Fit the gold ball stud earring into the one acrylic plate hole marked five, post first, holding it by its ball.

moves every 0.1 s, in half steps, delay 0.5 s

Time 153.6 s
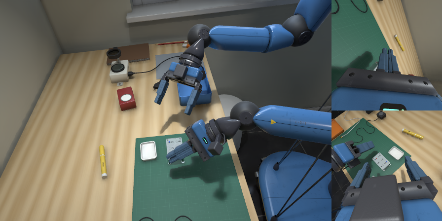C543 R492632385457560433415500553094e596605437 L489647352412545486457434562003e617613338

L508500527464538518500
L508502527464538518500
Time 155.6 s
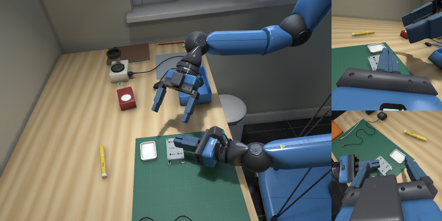C543 R490635380457560432415500553094e593604435 L493650369412518545545500589003e620613336

R441528497505496498500 L498502504
R458520497504496500500 L498502504
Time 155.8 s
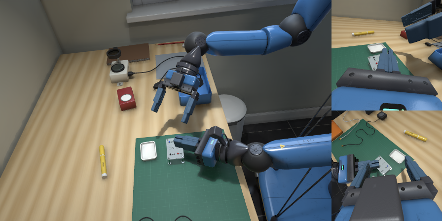C543 R489636380457560432415500553094e592603435 L494650369412518545545500589003e620613336

R474512500504498500500
R487506501
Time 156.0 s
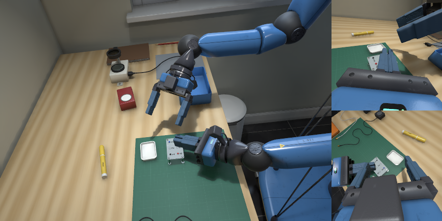C543 R483638379459561432415500552094e586600434 L493650370412518545545500589003e620613336

L500498500
R503500499500500500500
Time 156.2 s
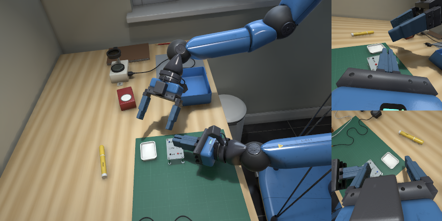C543 R476642379461563433414500551094e577593432 L493651370412518545545500589003e619613336

R503500499
hold
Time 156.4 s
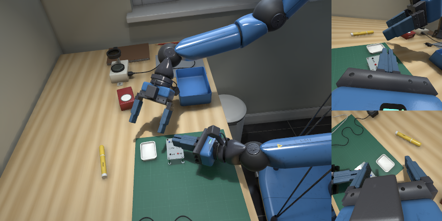C543 R470644379462564433413500549094e569586431 L492651370412518545545500589003e619613336

hold
L501504498
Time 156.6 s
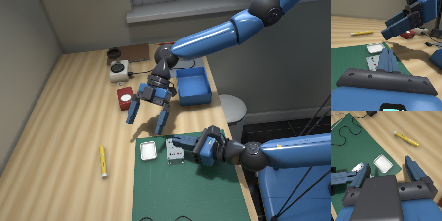C543 R469645379462565434413499549094e566582431 L492651371412518545545500589003e619613336

L500506496
L499506497
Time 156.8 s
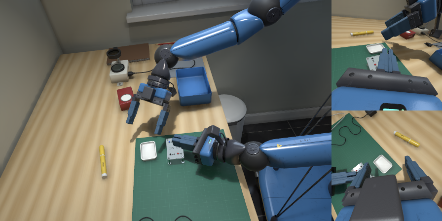C543 R469645379462565434413499549094e566583431 L492651371412518545545500589003e619613336

hold
L500504500
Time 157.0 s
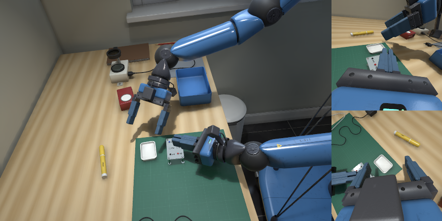C543 R469645379462565434413500549094e566583431 L492651371412518545545500589003e619613336

hold
hold
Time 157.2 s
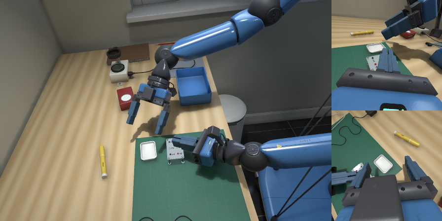C543 R469645379462565434413499549094e566583431 L492652370412518545545500589003e618613336

L503502499
hold
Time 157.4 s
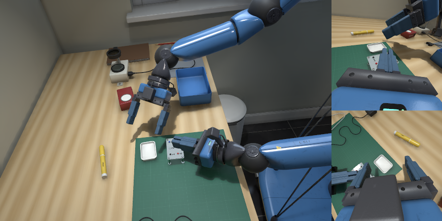C543 R469645379462565434413499549094e566583431 L492652370412518545545500589003e618613336

L502502501
R500498500 L499500502
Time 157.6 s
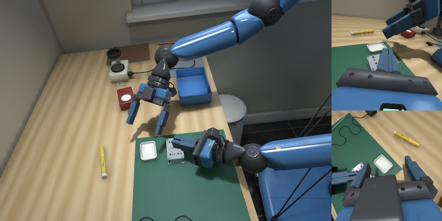C543 R469645379462565434413499549094e566583431 L492652370412518545545500589003e618613336

hold
L499498502
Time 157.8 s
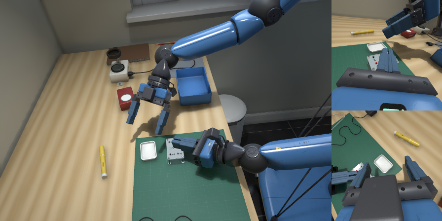C543 R469645379462565434413499549094e566583431 L492652370412517545545500589003e618613336

hold
L498498499
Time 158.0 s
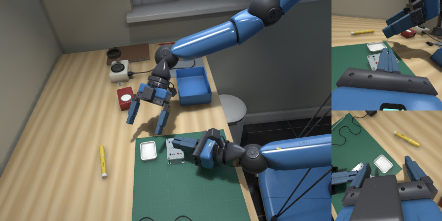C543 R469645379462565434413499549094e566583431 L492653370412518544545500589003e618613336

hold
R500500500 L501498498
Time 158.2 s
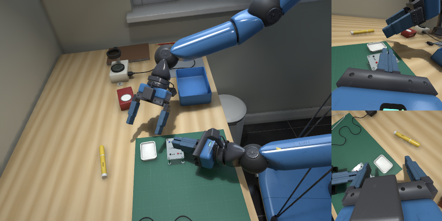C543 R469645379462565434413499549094e566583431 L492653370412518544545500589003e618613336

hold
L500500500
hold
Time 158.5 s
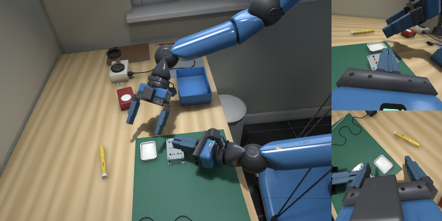C543 R469645379462565434413499549094e566583431 L492653370412518544545500589003e618613336

hold
L500500500
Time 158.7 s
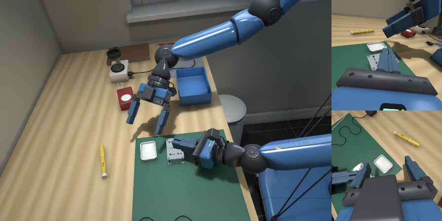C543 R469645379462565434413499549094e566583431 L492653370412518545545500589003e618613336

hold
hold
hold
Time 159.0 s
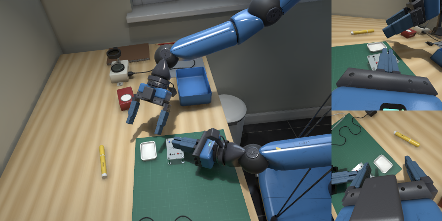C543 R469645379462565434413499549094e566583431 L492653370412518545545500589003e618613336

L500502500500500500507
L500504500
L500504500
L500504500
L500504500
L500504500
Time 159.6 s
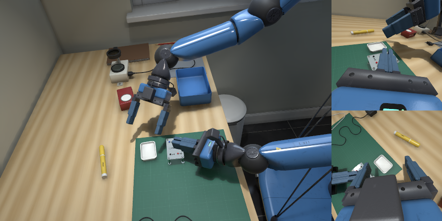C543 R469645379462565434413499549094e566583431 L492653370412518545545500589003e618613336

hold
hold
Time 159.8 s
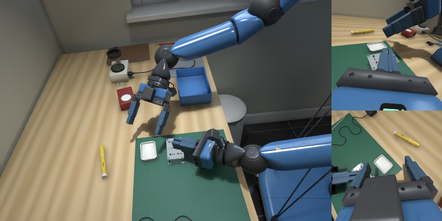C543 R469645379462565434413499549094e566583431 L492653370412518545545500589003e618613336

L502500501
hold
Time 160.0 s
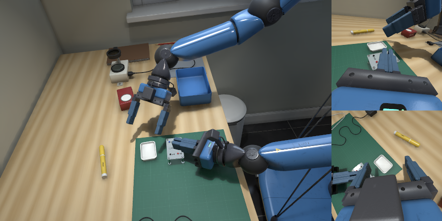C543 R469645379462565434413499549094e566583431 L492654370412518545545500589004e617613336

L502500501500502500510
L502500501500502500506
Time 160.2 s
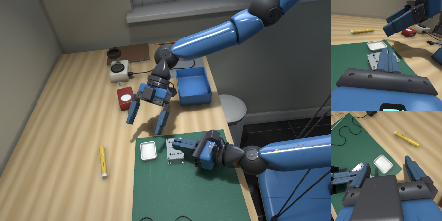C543 R469645379462565434413499549094e566583431 L492654370412518545545500589004e617613336

hold
hold
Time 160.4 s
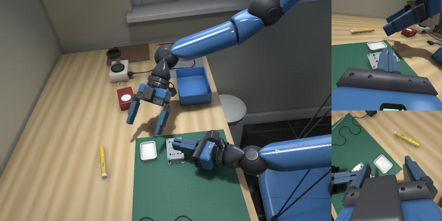C543 R469645379462565434413499549094e566583431 L492654370412518545545500589004e617613336

hold
hold
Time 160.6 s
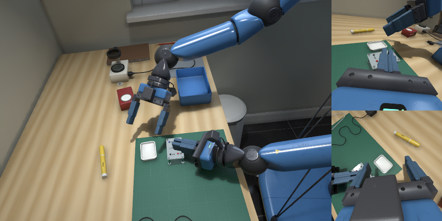C543 R469645379462565434413499549094e566583431 L492654370412518545545500589004e617613336

hold
hold
hold
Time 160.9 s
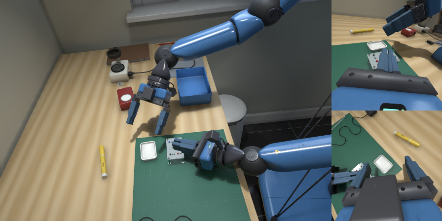C543 R469645379462565434413499549094e566583431 L492654370412517545546500589004e617613336

hold
R501498503 L503496499
R499490517 L512482492
R497478533 L526464485
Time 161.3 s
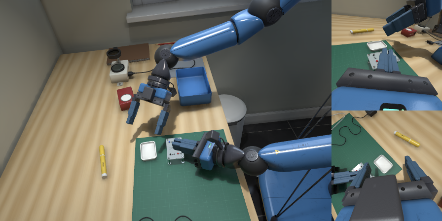C543 R469645379462565434413499549094e566583431 L492654370412517545546500589007e617613336

R495468548 L544452477
R495464552 L555450473500500500530
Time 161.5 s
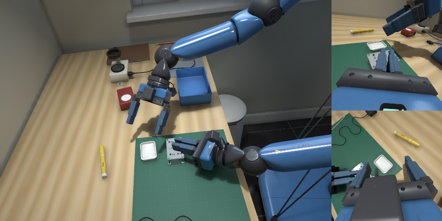C543 R469645379462565434413499549094e566583431 L492654370413518545546500589009e617613336

R497470544 L549460477
R496480531 L533476483
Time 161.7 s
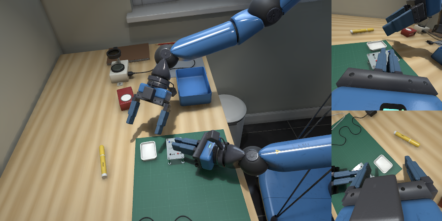C543 R469645379462565434413499549094e567583432 L493654370413518545546500589010e619613336

R497492516 L515488491
hold
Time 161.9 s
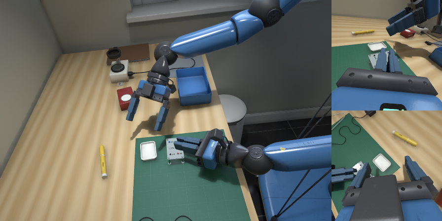C543 R468643382462565434413500549094e567584433 L495651368413518545546500589010e622614336

hold
hold
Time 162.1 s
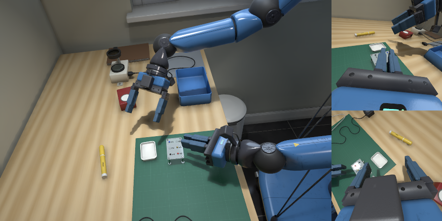C543 R468639388462565434413499549094e568586436 L501645365413518545546500589010e630614335

hold
R500498500
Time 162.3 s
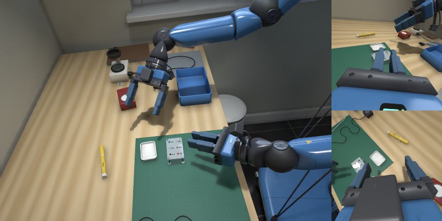C543 R468637392462565434413499549094e568586437 L505642363413518545546500589026e634613335

hold
hold
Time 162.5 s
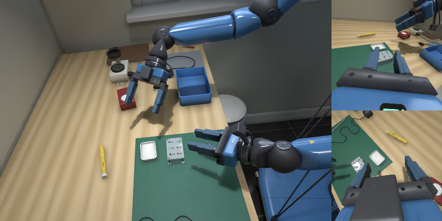C543 R468636393462565434413499549094e568586438 L506642363413518545546500589040e635613335

hold
hold
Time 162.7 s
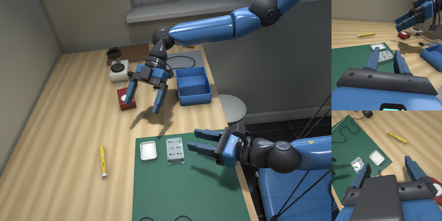C543 R467637392462565434413500549094e568586438 L505642363413518545546500589040e635613335

hold
hold
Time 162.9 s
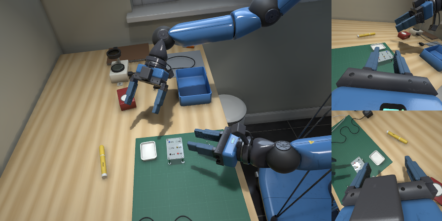C543 R468636392462565434413499549094e568586438 L506642363413518545546500589040e635613335

hold
hold
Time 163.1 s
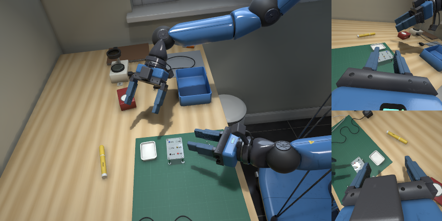C543 R467636392462565434413499549094e568586438 L505642363413518545546500589040e635613335

hold
hold
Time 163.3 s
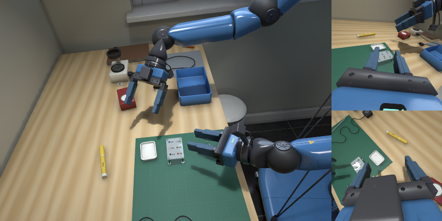C543 R467636392462565434413499549094e568586438 L505642363413518545546500589040e635613335

hold
hold
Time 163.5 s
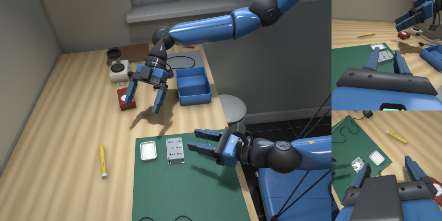C543 R467636392462565434413499549094e568586438 L506642363413518545546500589040e635613335

done
